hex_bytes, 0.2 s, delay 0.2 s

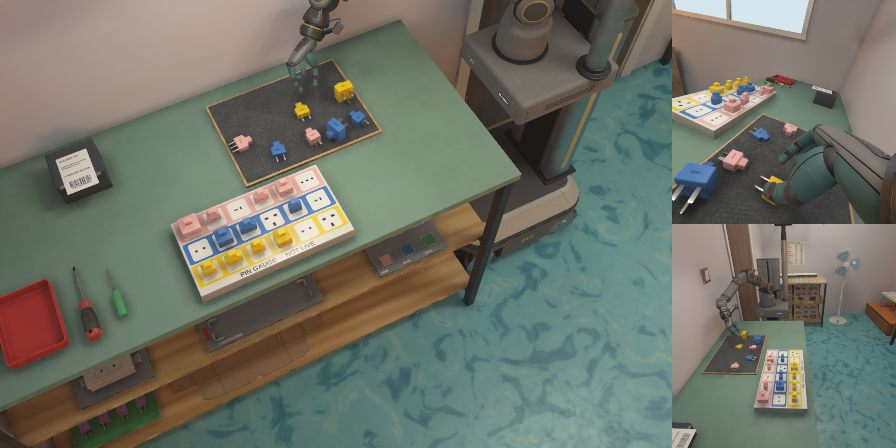R -109 1313 1210, 23 85 -48, -90 0 -43, 16, tips 12 19 104, 13 59 105, 5 36 62. Base. Camera 1415, -2 85 52, 100 3 0

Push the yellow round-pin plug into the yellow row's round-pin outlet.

77783D86780F7FF7E8CB5800800800800800800800800800800800800
